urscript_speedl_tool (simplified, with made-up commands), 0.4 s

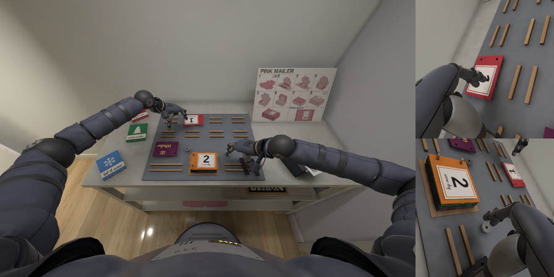R 134 539 303, -1 100 1, -71 -1 70, 96, tips 15 -9 124, 24 102 125, 6 102 125, -10 40 66, -22 39 60. L -160 525 514, 1 100 1, -70 1 -71, 96, tips 15 9 124, 24 -103 125, 6 -102 125, -10 -40 66, -21 -39 59. Base. Head 0 52. Camera 615, 0 79 61, 100 0 0

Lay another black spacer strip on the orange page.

right: speedl(in_tool([-0.055, -0.057, 0.046, 0.00, -0.01, 1.27]), a=5)
right: rq_move(2)
right: set_thumb([0.000, 0.000, 0.000])
right: set_index([0.000, 0.000, 0.000])
right: set_middle([0.000, 0.000, 0.000])
right: set_ring([0.000, 0.000, 0.000])
right: set_little([0.000, 0.000, 0.000])
left: speedl(in_tool([0.000, 0.000, 0.000, 0.00, 0.00, 0.00]), a=5)
left: rq_move(1)
left: set_thumb([0.000, 0.000, 0.000])
left: set_index([0.000, 0.000, 0.000])
left: set_middle([0.000, 0.000, 0.000])
left: set_ring([0.000, 0.000, 0.000])
left: set_little([0.000, 0.000, 0.000])
set_base([0.000, 0.000, 0.000])
set_head([0.00, 0.00])
